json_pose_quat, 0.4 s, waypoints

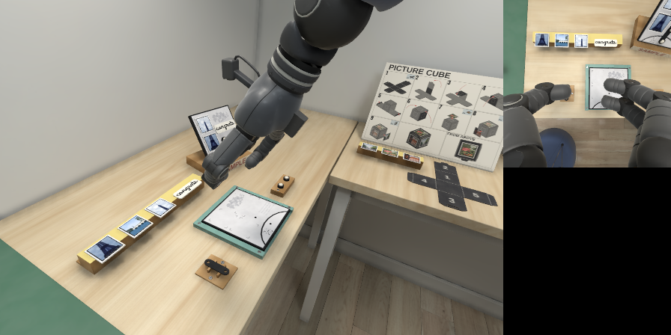R 603 -577 182, 41 -17 -90, -35 -94 1, 47, tips 0 -36 158, 15 34 160, -15 34 160. Base. Camera 517 -213 415, 12 -84 -52, -98 -18 7
{"arm": {"position": [0.603, -0.577, 0.182], "rotation": [0.046, 0.958, -0.173, 0.223], "gripper": 0.047, "thumb": [0.000, -0.036, 0.158], "index": [0.015, 0.034, 0.160], "middle": [-0.015, 0.034, 0.160]}, "base": [0.000, 0.000, 0.000]}

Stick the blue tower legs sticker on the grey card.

{"arm": {"position": [0.729, -0.503, 0.103], "rotation": [0.041, 0.963, -0.160, 0.214], "gripper": 0.048, "thumb": [0.000, -0.036, 0.159], "index": [0.015, 0.035, 0.160], "middle": [-0.015, 0.035, 0.160]}}
